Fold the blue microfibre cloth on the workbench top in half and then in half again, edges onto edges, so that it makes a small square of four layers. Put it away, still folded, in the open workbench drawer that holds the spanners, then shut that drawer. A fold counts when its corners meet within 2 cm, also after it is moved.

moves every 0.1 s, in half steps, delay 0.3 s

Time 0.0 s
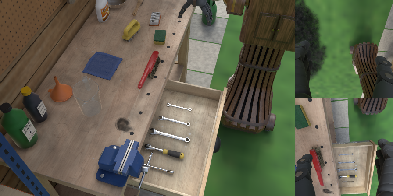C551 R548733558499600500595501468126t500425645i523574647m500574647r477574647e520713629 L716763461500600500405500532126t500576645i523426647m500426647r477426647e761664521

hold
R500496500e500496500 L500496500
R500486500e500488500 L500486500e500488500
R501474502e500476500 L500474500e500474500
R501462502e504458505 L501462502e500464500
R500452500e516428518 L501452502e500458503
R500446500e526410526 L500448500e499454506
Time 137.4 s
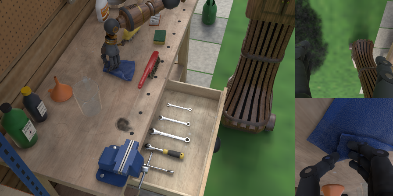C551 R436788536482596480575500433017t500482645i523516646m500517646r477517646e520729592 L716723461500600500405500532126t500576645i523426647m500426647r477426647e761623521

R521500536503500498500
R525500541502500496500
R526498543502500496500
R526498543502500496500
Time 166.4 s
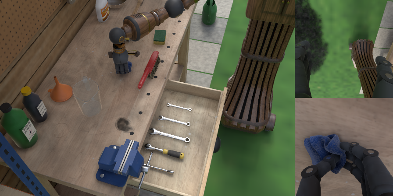C551 R455787528500600502504502400007t500484645i523502646m500509648r477501646e524732577 L716723461500600500405500532126t500576645i523426647m500426647r477426647e761623521

R501498502 L502498503
hold
R498502501
R498502501m500493497r500499499 L496500498
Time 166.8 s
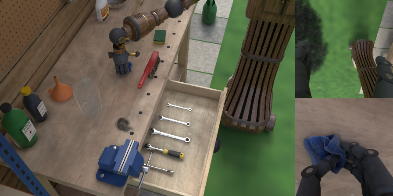C551 R455788528500600502504502400007t500484645i523502646m500509648r477501646e524732577 L716723461500600500405500532126t500576645i523426647m500426647r477426647e761623521

R498500501t500503498i500505500m500500498r500506500
R500498503t500492499i500518501m500513499r500518501
Rt500484500i500526501m500517499r500522501
Rt500482500i500523500m500520499r500525500
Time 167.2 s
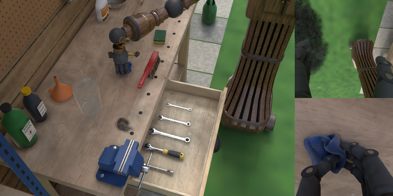C551 R455788528500600502504502400007t500484645i523502646m500509648r477501646e524732577 L716723461500600500405500532126t500576645i523426647m500426647r477426647e760623521

Rt500483501i500516500r500517500
Rt500487500m500508500
R502498499t500491500 L502498503
hold
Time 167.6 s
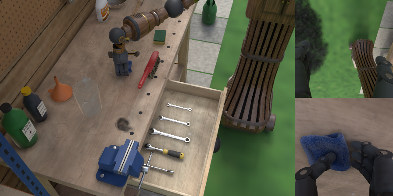C551 R455788528500600502504502400037t500471645i523525647m500526647r477525646e524732577 L716723460500600500405500532126t500576645i523426647m500426647r477426647e760623521

R500498497
Rt500502500
R499498498t500505500
R498498501
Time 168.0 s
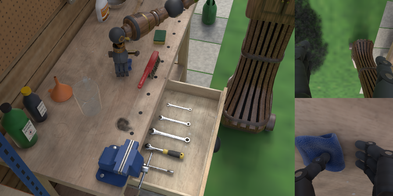C551 R455787528500600502504502400052t500462645i523531647m500531647r477531646e524732578 L716723461500600500405500532126t500576645i523426647m500426647r477426647e761623521

R500498503
R499498506t500503500
R499500506
R498500504
